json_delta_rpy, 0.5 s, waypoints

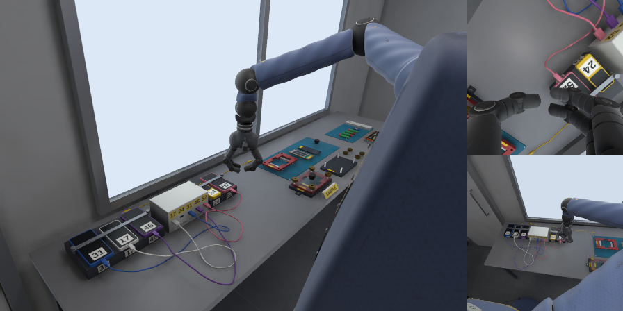R 699 -379 129, 2 -1 -100, 78 63 1, 13, tips 0 -19 158, 15 17 160, -15 17 160. Base. Camera 39 438 707, 59 -68 -44, -74 -67 4

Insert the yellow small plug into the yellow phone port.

{"arm": {"position": {"x": 100.8, "y": -163.9, "z": -0.1}, "rotation": {"roll": 0.0, "pitch": 0.1, "yaw": -24.0}, "grip": 0.09, "thumb": {"thumb_x": 0.0, "thumb_y": 0.7, "thumb_z": 0.2}, "index": {"index_x": 0.0, "index_y": 0.3, "index_z": 0.2}, "middle": {"middle_x": 0.0, "middle_y": -0.1, "middle_z": 0.1}}, "base": {"forward": 0.2, "left": 0.0, "turn_left": 0.0}}
